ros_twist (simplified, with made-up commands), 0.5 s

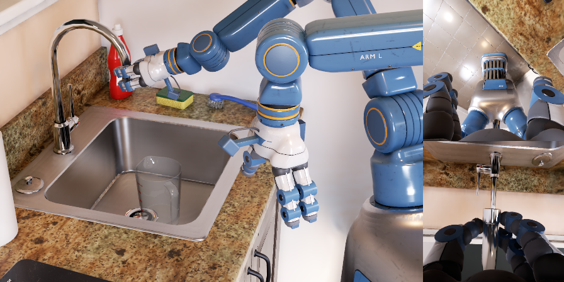R 423 -662 1151, 65 -66 -38, 71 71 -1, 16, tips 0 -25 116, 14 17 119, -16 11 119. L 448 -6 1227, 0 0 -100, 0 -100 0, 115, tips 0 72 116, 15 -71 117, -15 -71 117. Camera 920 670 1766, -41 -77 -49, -88 47 0

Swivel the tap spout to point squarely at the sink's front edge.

right_twist: {linear: {x: -0.029, y: 0.025, z: -0.010}, angular: {x: 0.15, y: 0.12, z: 0.05}}
right_gripper: {position: 0.040}
right_thumb: {thumb_x: 0.000, thumb_y: -0.028, thumb_z: 0.000}
right_index: {index_x: 0.001, index_y: 0.030, index_z: 0.000}
right_middle: {middle_x: 0.001, middle_y: 0.039, middle_z: -0.004}
left_twist: {linear: {x: 0.000, y: 0.000, z: 0.000}, angular: {x: 0.00, y: 0.00, z: 0.00}}
left_gripper: {position: 0.115}
left_thumb: {thumb_x: 0.000, thumb_y: 0.000, thumb_z: 0.000}
left_index: {index_x: 0.000, index_y: 0.000, index_z: 0.000}
left_middle: {middle_x: 0.000, middle_y: 0.000, middle_z: 0.000}
